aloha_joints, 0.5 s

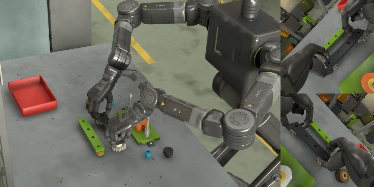R joints 83 36 -93 97 53 -55 57, 549 -82 34, -1 7 -100, 95 31 1, 28, tips 16 23 124, 24 69 125, 6 64 124, -10 40 64, -21 39 57. L joints 79 34 -87 98 49 -60 57, 547 71 34, 0 -7 -100, -96 28 -2, 28, tips 16 -23 124, 24 -68 126, 6 -63 125, -10 -40 64, -21 -40 57. Torso joints 286. Base. Camera 1080 1219 1106, -39 -73 -57, -90 43 6
[1.372, 0.595, -1.514, 1.704, 0.859, -1.047, 0.996, 0.29, 0.016, -0.023, 0.124, 0.024, -0.068, 0.126, 0.006, -0.063, 0.125, -0.010, -0.040, 0.064, -0.021, -0.040, 0.057, 1.452, 0.623, -1.620, 1.700, 0.922, -0.964, 0.988, 0.29, 0.016, 0.023, 0.124, 0.024, 0.069, 0.125, 0.006, 0.064, 0.124, -0.010, 0.040, 0.064, -0.021, 0.039, 0.057, 0.286, 0.000, 0.000, 0.000]

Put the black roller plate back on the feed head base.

[1.526, 0.644, -1.455, 1.870, 1.003, -1.217, 1.031, 0.13, 0.018, -0.057, 0.112, 0.021, -0.048, 0.120, 0.006, -0.049, 0.118, -0.010, -0.040, 0.059, -0.021, -0.040, 0.054, 1.600, 0.685, -1.544, 1.868, 1.062, -1.135, 1.004, 0.13, 0.018, 0.056, 0.112, 0.022, 0.050, 0.119, 0.006, 0.050, 0.118, -0.010, 0.040, 0.058, -0.021, 0.040, 0.053, 0.285, 0.000, 0.000, 0.000]
